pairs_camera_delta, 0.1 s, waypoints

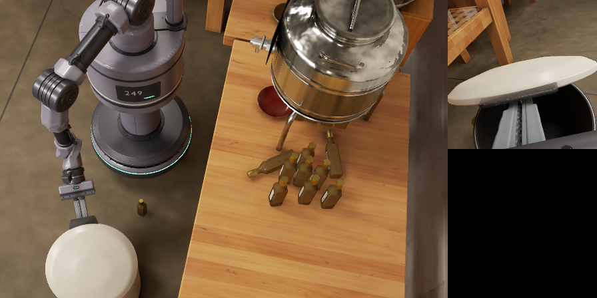R -468 253 1847, 17 98 10, -96 18 -19, 3. Camera 2298, 9 -46 -89

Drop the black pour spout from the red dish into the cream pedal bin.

position x=-2 y=+18 z=+13 rotation rx=+2.6 ry=-0.3 rz=+0.7 grip=-3
